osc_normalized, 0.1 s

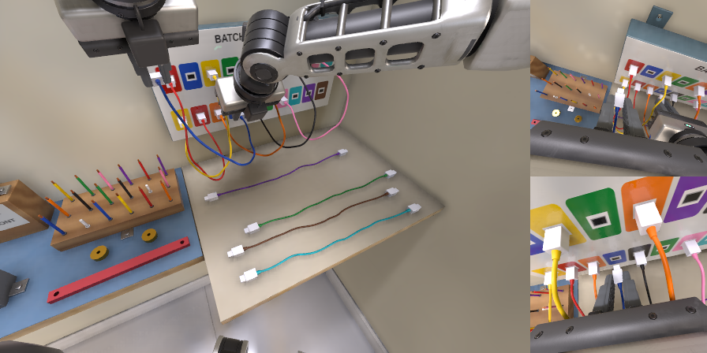R 524 129 169, 56 37 -74, 55 -84 0, 15. L 402 215 289, 49 38 -79, 61 -79 0, 15. Base. Head 9 46. Camera 120 12 396, 69 11 -71, 15 -99 0

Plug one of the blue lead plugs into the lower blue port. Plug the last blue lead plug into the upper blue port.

[0.022, 0.014, 0.000, 0.000, 0.000, 0.000, 1.00, 0.000, 0.000, 0.000, 0.000, 0.000, 0.000, 1.00, 0.000, 0.000, 0.000, 0.000, 0.000]
